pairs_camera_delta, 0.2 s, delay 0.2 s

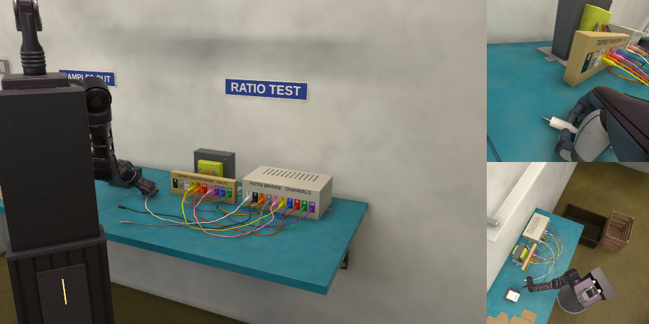R -418 149 1967, 3 73 68, 100 2 -6, 1, tips 15 28 89, 16 47 91, 6 36 58, -8 34 52, -17 33 47. Base. Camera 724, 0 -95 -30

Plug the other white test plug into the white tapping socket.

position x=+7 y=-14 z=-9 rotation rx=+0.2 ry=+1.0 rz=+1.2 grip=-1 thumb thumb_x=+1 thumb_y=+4 thumb_z=-1 index index_x=+1 index_y=-3 index_z=-1 middle middle_x=+0 middle_y=+0 middle_z=-3 ring ring_x=+0 ring_y=+0 ring_z=-3 little little_x=+0 little_y=+0 little_z=-2 | base forward=+0 left=+0 turn_left=+0.0
